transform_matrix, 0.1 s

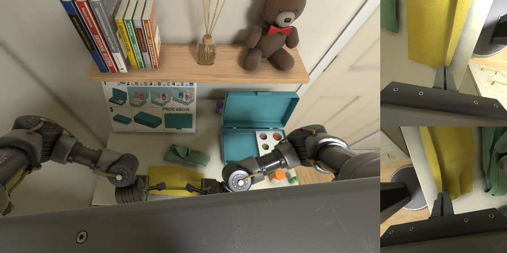R 241 -62 835, 24 22 -94, 96 -17 21, 2. L 274 160 836, 20 -3 -98, -97 14 -20, 2. Base. Head -6 60. Camera 116 -6 1619, 49 -5 -87, -10 -99 0
right matrix: 0.115 0.963 0.242 0.241 0.960 -0.171 0.223 -0.062 0.256 0.207 -0.944 0.835; gripper: 0.002
left matrix: -0.145 -0.969 0.200 0.274 -0.989 0.142 -0.028 0.160 -0.001 -0.202 -0.979 0.836; gripper: 0.002
base: 0.000 0.000 0.000
head: -0.101 1.052

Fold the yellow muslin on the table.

right matrix: 0.115 0.954 0.277 0.232 0.960 -0.179 0.217 -0.061 0.257 0.241 -0.936 0.828; gripper: 0.000
left matrix: -0.145 -0.960 0.241 0.265 -0.989 0.139 -0.041 0.162 0.006 -0.245 -0.970 0.828; gripper: 0.000
